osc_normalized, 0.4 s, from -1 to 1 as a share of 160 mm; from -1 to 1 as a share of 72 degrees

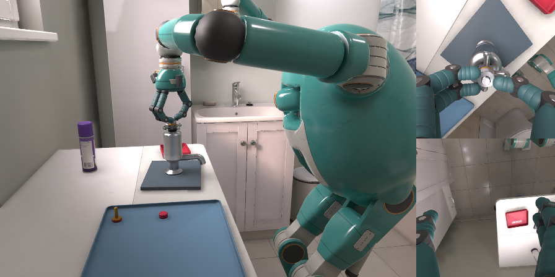R 274 -343 329, 0 0 -100, 0 100 0, 126, tips 0 -75 146, 12 74 147, -12 74 147. L 492 25 166, 1 -1 -100, -78 -62 0, 14, tips 0 17 128, 12 -14 130, -12 -13 130. Base. Camera 469 931 374, -8 -96 -28, -100 9 0

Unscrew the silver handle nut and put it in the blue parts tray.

[0.000, 0.000, 0.000, 0.000, 0.000, 0.000, -1.00, 0.000, 0.000, 0.000, 0.000, 0.000, 0.000, 0.000, 0.000, 0.000, 0.003, 0.005, 0.022, 0.002, 0.003, 0.667, 1.00, 0.000, 0.000, 0.000, 0.000, 0.000, 0.000, 0.000, 0.000, 0.000, 0.000, 0.000, 0.000]
